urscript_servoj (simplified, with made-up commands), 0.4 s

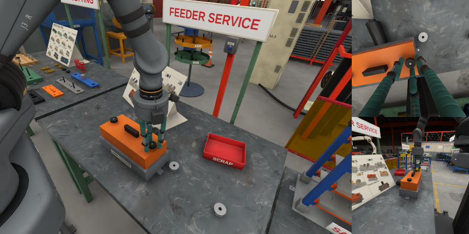R joints -59 77 33 123 -6 28 118, 438 42 953, 0 0 -100, 60 -80 0, 38. Torso joints 848. Base. Camera 178 -286 1385, 60 53 -60, 70 -71 7
servoj([-1.0335, 1.3383, 0.5738, 2.1526, -0.1133, 0.4802, 2.0665])
rq_move(180)
set_torso([0.848])
set_base([0.000, 0.000, 0.0000])

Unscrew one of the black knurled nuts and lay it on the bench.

servoj([-1.0487, 1.3522, 0.5743, 2.1471, -0.1232, 0.4815, 1.9431])
rq_move(218)
set_base([0.000, 0.000, -0.0003])
